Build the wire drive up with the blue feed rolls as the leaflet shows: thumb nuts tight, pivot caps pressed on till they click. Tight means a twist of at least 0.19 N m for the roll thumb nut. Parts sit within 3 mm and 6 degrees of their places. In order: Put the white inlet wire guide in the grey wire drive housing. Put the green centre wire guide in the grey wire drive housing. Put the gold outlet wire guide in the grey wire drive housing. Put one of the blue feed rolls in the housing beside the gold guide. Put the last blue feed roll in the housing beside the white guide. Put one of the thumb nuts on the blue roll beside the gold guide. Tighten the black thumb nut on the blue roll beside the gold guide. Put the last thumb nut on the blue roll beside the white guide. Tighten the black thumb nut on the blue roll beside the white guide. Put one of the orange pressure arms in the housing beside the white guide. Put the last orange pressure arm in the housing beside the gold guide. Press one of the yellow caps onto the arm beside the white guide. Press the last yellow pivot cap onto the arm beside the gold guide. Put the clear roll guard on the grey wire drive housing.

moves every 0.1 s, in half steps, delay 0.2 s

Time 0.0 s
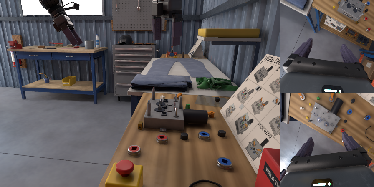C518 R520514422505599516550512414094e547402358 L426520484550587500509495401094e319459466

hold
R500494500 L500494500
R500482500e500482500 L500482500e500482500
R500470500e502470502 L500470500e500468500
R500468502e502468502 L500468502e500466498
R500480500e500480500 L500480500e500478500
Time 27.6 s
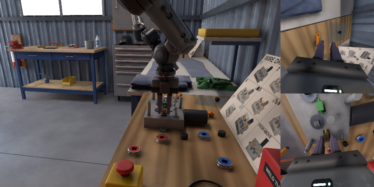C518 R521575420500600500599500484022e497480351 L544555507561579490567442454024e488463581

R550488424522526482500
R559506417526528480500
R561516411528530481500
R563518412530530479500
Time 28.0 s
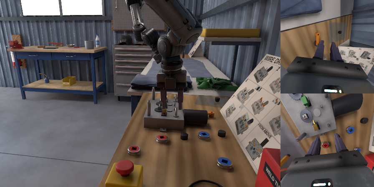C518 R529570407512599512594492467053e487472333 L544555507561579490567442454024e488463581

R561520411530528481500
R561520411532528481500
R561522411533528484500
R556524415533526486500
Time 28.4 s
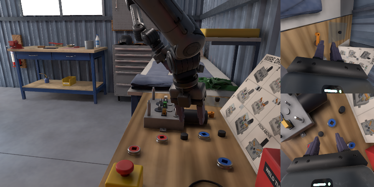C518 R543574387530591528583490446053e477466324 L544555507561579490567442454024e488463581

R552526424531522487500
R544526437526518490500
R528528456518512493500
R517526473511508496500
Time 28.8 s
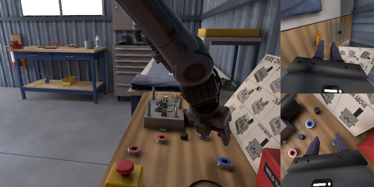C518 R555579370545579542571497430053e475468325 L544555507561579490567442454024e488463581

R506516489
hold
hold
R500500500
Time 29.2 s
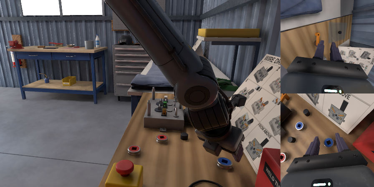C518 R558583365548575545568500426053e476471328 L544555507561579490567442454024e488463581

R502504500
R502518500
R502528500
R500530502500500498500
R500522500
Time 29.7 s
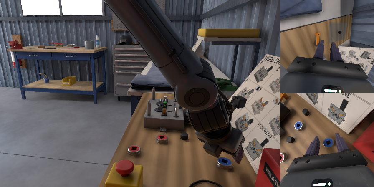C518 R558585365549575545568500426053e478473330 L544555507561579490567442454024e488463581

R498512500
hold
hold
R500500500500500500460
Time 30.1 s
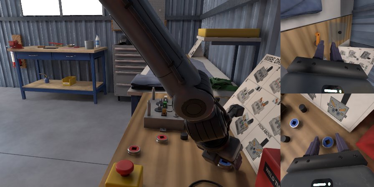C518 R558589365549575545568500426053e479475333 L544555507561579490567442454024e488463581

R500500500500500500460
R500500500500500500460
hold
hold
R500500500500500500460
